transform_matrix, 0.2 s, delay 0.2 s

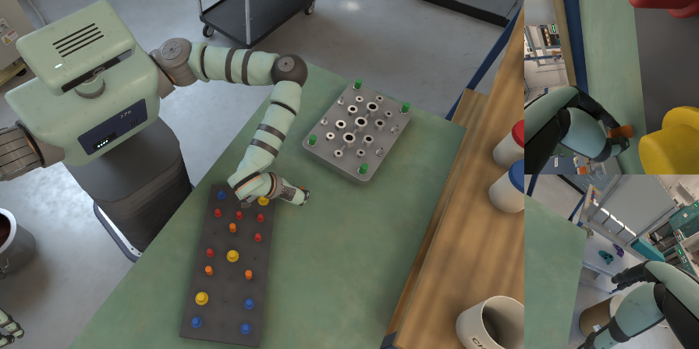R 508 -325 334, 0 0 -100, 98 -21 0, 81, tips 13 -10 103, 18 89 104, 3 90 105. L 571 279 20, -20 68 -71, -96 -27 0, 4, tips 13 -27 104, 13 -50 104, 6 -38 53. Base. Camera 845 -125 908, -37 35 -86, 68 74 1
right matrix: 0.209 0.978 0.001 0.508 0.978 -0.209 0.001 -0.325 0.001 0.000 -1.000 0.334; gripper: 0.081; thumb: 0.013 -0.010 0.103; index: 0.018 0.089 0.104; middle: 0.003 0.090 0.105
left matrix: 0.191 -0.962 -0.196 0.571 -0.683 -0.274 0.677 0.279 -0.705 0.005 -0.709 0.020; gripper: 0.004; thumb: 0.013 -0.027 0.104; index: 0.013 -0.050 0.104; middle: 0.006 -0.038 0.053
base: 0.000 0.000 0.000

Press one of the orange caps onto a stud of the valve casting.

right matrix: 0.209 0.978 0.000 0.508 0.978 -0.209 0.001 -0.325 0.001 0.000 -1.000 0.334
left matrix: 0.193 -0.961 -0.198 0.571 -0.684 -0.276 0.675 0.279 -0.703 0.005 -0.711 0.018; gripper: 0.000; thumb: 0.014 -0.036 0.101; index: 0.014 -0.042 0.102; middle: 0.005 -0.037 0.054
